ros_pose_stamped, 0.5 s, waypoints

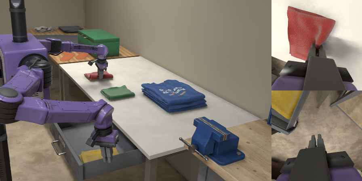R 269 -466 851, 14 1 -99, 70 -71 9, 9. L 632 507 827, 5 26 -96, 2 -96 -26, 14. Base. Camera -145 -1397 1546, 46 81 -37, 88 -47 5
right_pose: {position: {x: 0.2685, y: -0.4664, z: 0.8505}, orientation: {x: 0.922, y: 0.381, z: 0.065, w: 0.024}}
right_gripper: {position: 0.0090}
left_pose: {position: {x: 0.6319, y: 0.5075, z: 0.8273}, orientation: {x: -0.991, y: -0.004, z: -0.026, w: 0.132}}
left_gripper: {position: 0.0136}
base: {forward: 0.0000, left: 0.0000, turn_left: 0.000}

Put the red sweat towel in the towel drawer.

right_pose: {position: {x: 0.2685, y: -0.4659, z: 0.8509}, orientation: {x: 0.922, y: 0.381, z: 0.065, w: 0.024}}
right_gripper: {position: 0.0095}
left_pose: {position: {x: 0.6275, y: 0.5196, z: 0.8884}, orientation: {x: -0.989, y: -0.001, z: -0.009, w: 0.144}}
left_gripper: {position: 0.0061}
